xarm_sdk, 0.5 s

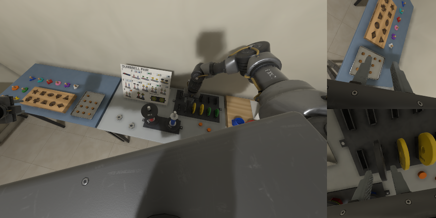R 508 -315 136, 0 0 -100, -44 -90 0, 38. L 538 609 393, 65 28 -71, 76 -25 60, 40. Base. Head -14 62. Camera 113 -15 860, 46 -11 -88, -24 -97 0
right.set_servo_cartesian([508.4, -315.4, 135.5, 179.9, -0.2, -25.9])
right.set_gripper_position(290)
left.set_servo_cartesian([538.0, 608.9, 393.1, 139.9, -22.1, 89.6])
left.set_gripper_position(309)
base.move(0.0, 0.0, 0.0)
head.move(-13.8, 61.9)

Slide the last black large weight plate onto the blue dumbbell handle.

right.set_servo_cartesian([508.9, -316.1, 99.5, 180.4, 0.0, -25.9])
left.set_servo_cartesian([538.2, 609.0, 393.0, 139.9, -22.1, 89.6])
base.move(0.1, 0.0, 0.0)
